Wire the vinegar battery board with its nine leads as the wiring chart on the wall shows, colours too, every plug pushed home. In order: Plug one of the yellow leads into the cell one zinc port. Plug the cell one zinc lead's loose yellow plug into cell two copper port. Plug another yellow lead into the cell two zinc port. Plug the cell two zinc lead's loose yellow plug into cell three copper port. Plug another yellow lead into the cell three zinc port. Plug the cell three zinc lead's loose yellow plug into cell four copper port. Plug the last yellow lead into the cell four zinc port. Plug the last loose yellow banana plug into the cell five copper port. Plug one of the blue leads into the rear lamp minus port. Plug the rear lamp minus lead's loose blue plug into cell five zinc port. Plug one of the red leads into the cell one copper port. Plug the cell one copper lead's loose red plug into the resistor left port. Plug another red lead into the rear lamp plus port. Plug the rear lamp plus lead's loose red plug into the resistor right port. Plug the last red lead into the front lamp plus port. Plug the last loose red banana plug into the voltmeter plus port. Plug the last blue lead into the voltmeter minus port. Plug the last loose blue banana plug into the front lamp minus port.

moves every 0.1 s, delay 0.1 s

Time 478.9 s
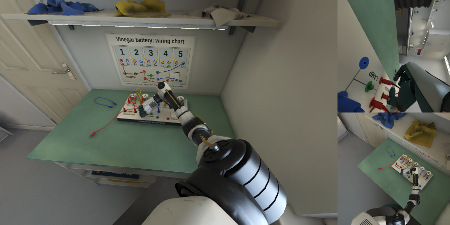C546 R455640385426562526467500406010t518529606i517565608m506543574r490540565l478540559e532608326 E455545

Rl500499501
hold
hold
hold
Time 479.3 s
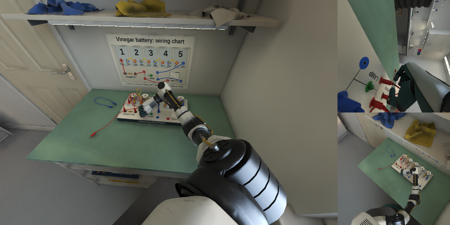C546 R455640385426562526467500406010t518529606i517565608m506543574r490540566l478539560e532608326 E455545

hold
Rt500505500i501495500
hold
Ri501495500
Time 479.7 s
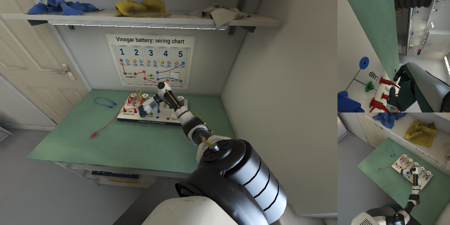C546 R455640385426562526467500406007t518531607i518562608m506543574r490540566l478539560e532608326 E455545

Rt500502500i500495500
Ri500495500
Rt500502500i500495500
Rt500503500i501495500
